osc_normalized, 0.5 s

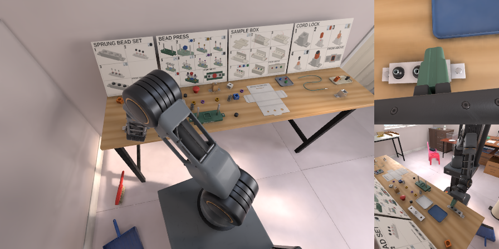R 558 198 50, 81 -7 -58, -9 -100 0, 0. Camera 8 141 703, 54 -20 -81, -35 -94 0

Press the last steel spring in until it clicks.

[0.002, 0.002, 0.013, 0.000, 0.000, 0.000, 0.93]
